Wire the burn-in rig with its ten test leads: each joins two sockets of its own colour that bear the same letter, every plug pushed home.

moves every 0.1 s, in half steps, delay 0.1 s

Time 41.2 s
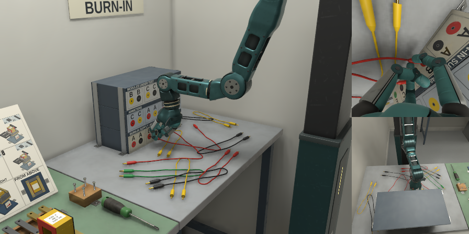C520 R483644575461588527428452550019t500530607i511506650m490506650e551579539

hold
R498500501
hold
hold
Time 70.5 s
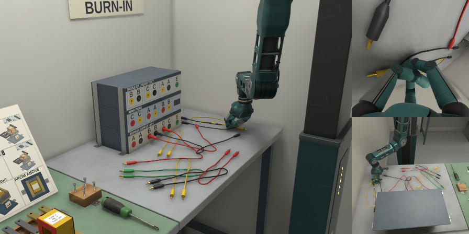C520 R560650619458583536437445554016t500530606i495497644m489506654e575582543

R547506474497482499500i510506507
R548506476497484499500
R547506477497484499500m512493493
R543506479497486499500
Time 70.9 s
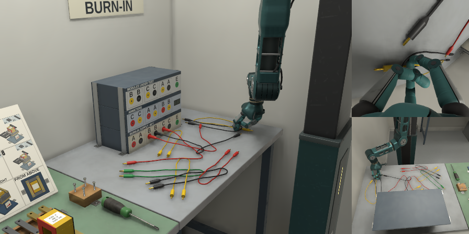C520 R570650614454583531430445545013t500529606i507504652m495503651e577583540

R538506481497488499500i495497498
R537506484498490496500i490494495
R538506486498492496500i486492493
R538506486499494498500i482490490
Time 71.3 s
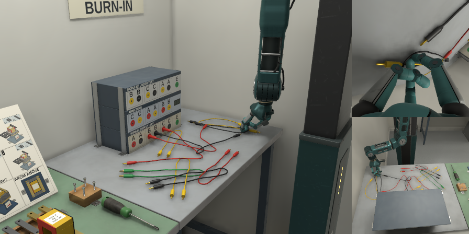C520 R578650611452583526426445539011t500530606i510506653m499500648e578583540

R534506487499496498500i480488488
R514502493i479488487
R494496501i478488485
R481490507i488493492
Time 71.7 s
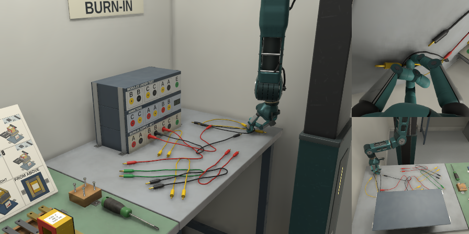C520 R583650610451584525425445538011t500529606i508505653m498501649e579583540

R480482510i494497496
R486466507i496498497
R492454502i496498498
R496468500i496498498
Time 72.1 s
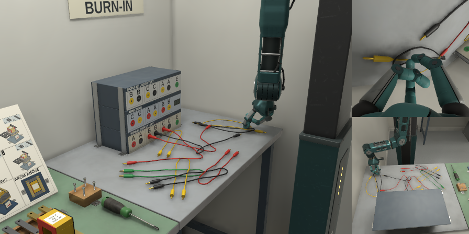C520 R579644612452584525425446538011t500530606i510506653m499501648e579583540

R498488501
hold
hold
hold
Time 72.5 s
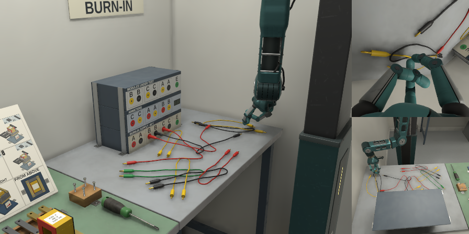C520 R579641612452584525425446538012t500530606i510506653m499501648e579583540

hold
hold
hold
R502500499
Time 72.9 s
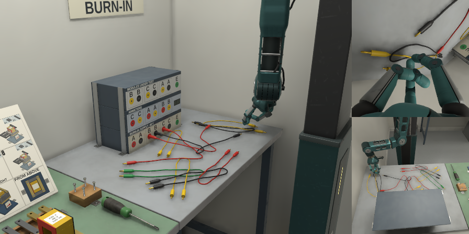C520 R579641612452584525425446538011t500529606i510506653m499501648e579583540

hold
hold
hold
hold
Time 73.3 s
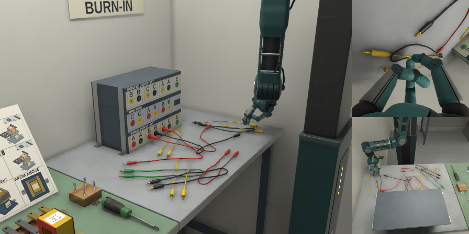C520 R579641612452584525425446538012t500530606i510506653m499501648e579583540

hold
hold
hold
hold
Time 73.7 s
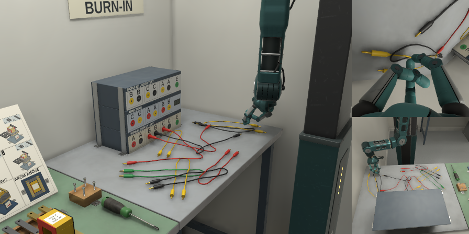C520 R579641612452584525425446538012t500529606i510506653m499501648e579583540

hold
hold
hold
hold
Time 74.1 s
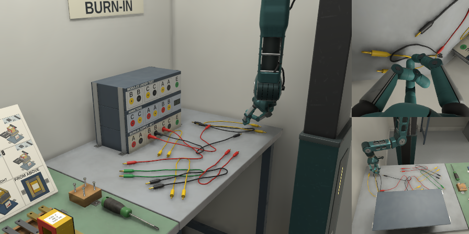C520 R579641612452584525425446538012t500530606i510506653m499501648e579583540

hold
hold
Ri507504499m489506502
Rm485509504
